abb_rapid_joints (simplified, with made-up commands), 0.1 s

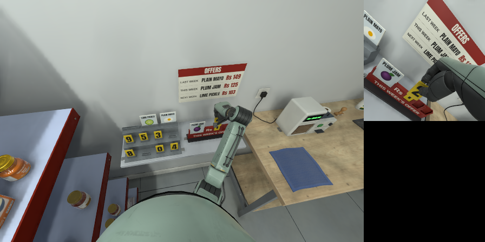R joints 36 25 103 25 -84 -36, 655 -286 217, 22 -11 -97, 97 10 21, 0, tips 19 46 148, 27 65 149, 5 66 149, -16 61 145. Torso joints 774. Base. Head -6 49. Camera 108 -9 852, 65 -7 -75, -11 -99 0
MoveAbsJ [35.7,25.1,102.8,24.9,-84.1,-35.7], v10, fine, tool0;
g_MoveTo 0.1;
Set_thumb [19.4,46.4,147.9];
Set_index [27.0,65.4,149.3];
Set_middle [4.6,65.8,149.1];
Set_ring [-16.2,61.1,145.4];
Set_torso [774.3];
Set_base [0.0,0.0,0.0];
Set_head [-6.3,48.8];

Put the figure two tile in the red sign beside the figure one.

MoveAbsJ [37.7,29.8,94.2,24.9,-81.5,-39.8], v400, fine, tool0;
g_MoveTo 0.0;
Set_thumb [21.3,62.3,142.0];
Set_index [26.6,56.1,145.7];
Set_middle [5.2,61.3,147.0];
Set_ring [-16.2,61.5,145.4];
Set_base [-0.1,0.0,0.0];
